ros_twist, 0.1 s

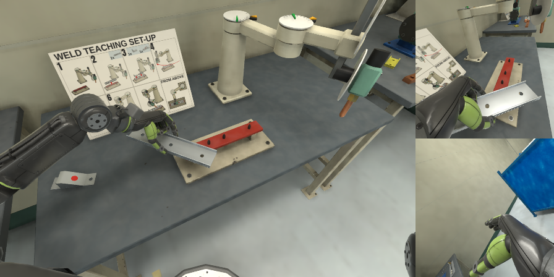R 379 -461 448, 81 -58 -8, -57 -81 11, 96, tips 15 -12 123, 21 106 124, 4 106 125, -13 107 122, -28 104 102. L 450 187 122, -10 -46 -88, -98 21 0, 34, tips 15 -12 124, 14 -77 125, 6 -45 63, -10 -43 56, -22 -41 51. Base. Head 10 50. Camera 98 14 584, 63 11 -77, 17 -98 0

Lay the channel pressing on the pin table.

right_twist: {linear: {x: 0.000, y: 0.000, z: 0.000}, angular: {x: 0.00, y: 0.00, z: 0.00}}
right_gripper: {position: 0.096}
right_thumb: {thumb_x: 0.000, thumb_y: 0.000, thumb_z: 0.000}
right_index: {index_x: 0.000, index_y: 0.000, index_z: 0.000}
right_middle: {middle_x: 0.000, middle_y: 0.000, middle_z: 0.000}
right_ring: {ring_x: 0.000, ring_y: 0.000, ring_z: 0.000}
right_little: {little_x: 0.000, little_y: 0.000, little_z: 0.000}
left_twist: {linear: {x: 0.082, y: -0.116, z: -0.005}, angular: {x: 0.00, y: -0.01, z: 0.65}}
left_gripper: {position: 0.019}
left_thumb: {thumb_x: 0.000, thumb_y: 0.000, thumb_z: 0.000}
left_index: {index_x: 0.000, index_y: 0.000, index_z: 0.000}
left_middle: {middle_x: 0.000, middle_y: 0.000, middle_z: 0.000}
left_ring: {ring_x: 0.000, ring_y: 0.000, ring_z: 0.000}
left_little: {little_x: 0.000, little_y: 0.000, little_z: 0.000}
cmd_vel: {linear: {x: 0.000, y: 0.000}, angular: {z: 0.00}}
head: {pan: 0.00, tilt: 0.00}
